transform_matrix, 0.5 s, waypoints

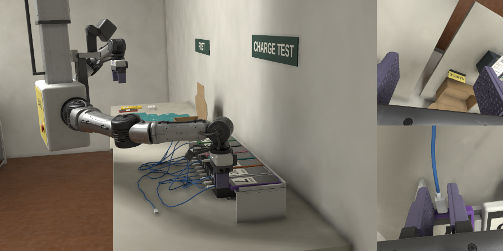R 355 -834 121, 0 0 -100, 26 97 0, 21. L 330 207 347, 0 0 -100, 0 100 0, 94. Base. Camera -263 -1971 613, 40 89 -23, 91 -42 -3
right matrix: -0.965 0.260 -0.001 0.355 0.260 0.965 0.000 -0.834 0.001 0.000 -1.000 0.121; gripper: 0.021
left matrix: -1.000 0.000 0.000 0.330 0.000 1.000 0.000 0.207 0.000 0.000 -1.000 0.347; gripper: 0.094
base: 0.000 0.000 0.000

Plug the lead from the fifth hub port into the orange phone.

right matrix: -0.895 0.446 0.000 0.341 0.446 0.895 0.001 -0.826 0.000 0.000 -1.000 0.145
